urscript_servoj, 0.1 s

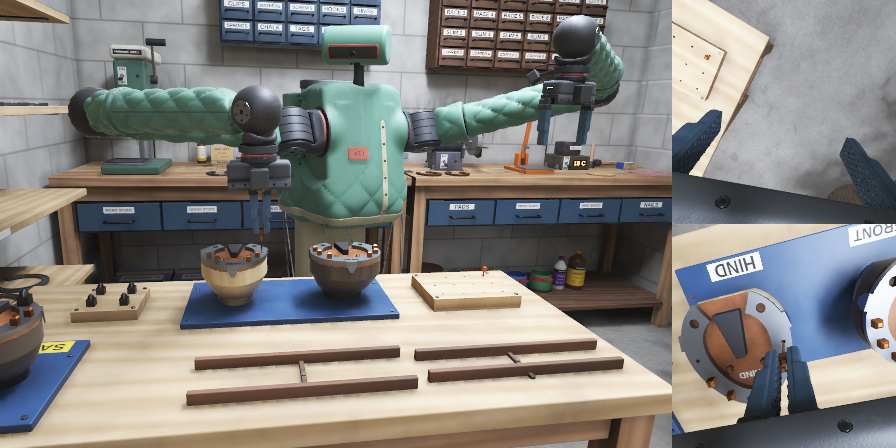R joints 117 78 -112 114 -82 91 -129, 642 -507 979, -2 3 -100, 28 96 2, 8. L joints 111 42 -92 104 -72 98 -117, 734 147 1141, 0 0 -100, 0 100 0, 110. Torso joints 571. Base. Camera 1479 -758 1198, -87 42 -24, 43 90 2
servoj([2.0440, 1.3625, -1.9602, 1.9866, -1.4256, 1.5962, -2.2499]) # right
rq_move(238) # right
servoj([1.9413, 0.7262, -1.6054, 1.8132, -1.2557, 1.7058, -2.0378]) # left
rq_move(0) # left
set_torso([0.571])
set_base([0.000, 0.000, 0.0000])

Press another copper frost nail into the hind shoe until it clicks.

servoj([2.0252, 1.3651, -1.9634, 1.9912, -1.4390, 1.5784, -2.2493]) # right
rq_move(255) # right
